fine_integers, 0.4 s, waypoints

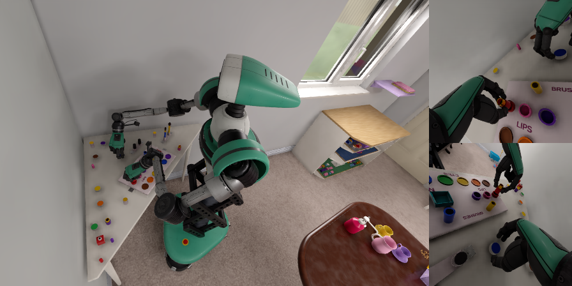R 502 -247 35, -1 -1 -100, 1 100 -1, 40, tips 15 19 124, 24 74 125, 6 74 125, -10 40 66, -21 39 60. L 415 -54 60, 2 1 -100, -98 -17 -2, 16, tips 15 -31 125, 24 -62 126, 6 -62 125, -10 -41 60, -22 -40 54. Base. Camera 292 571 1019, -28 -66 -70, -96 16 23
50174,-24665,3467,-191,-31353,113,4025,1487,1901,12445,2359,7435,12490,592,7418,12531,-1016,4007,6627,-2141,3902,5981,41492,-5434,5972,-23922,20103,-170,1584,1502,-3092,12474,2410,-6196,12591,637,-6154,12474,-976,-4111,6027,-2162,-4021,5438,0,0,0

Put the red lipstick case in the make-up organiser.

50240,-24673,3534,-191,-31353,115,4063,1523,1915,12418,2355,7393,12514,589,7438,12536,-1025,4012,6593,-2130,3919,5987,41525,-5237,5772,-24025,20185,-548,91,1638,-3695,12347,2315,-5713,12464,651,-6073,12443,-993,-4144,6108,-2131,-4021,5423,34,12,2
